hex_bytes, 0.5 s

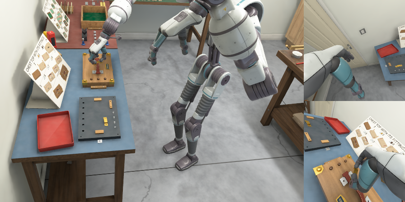R -259 984 1531, 0 100 0, -76 0 -65, 12, tips 24 34 134, 26 78 136, 9 55 79. L 112 491 859, 0 100 0, 86 0 51, 119, tips 21 14 152, 30 -130 154, 6 -130 154. Base. Camera 1906, 6 64 77, 99 -10 0

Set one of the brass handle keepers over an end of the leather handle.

4065E180E7F4801C8BFFF800800800800800800800800800800800800800800800000800800800800800800800800800800800800
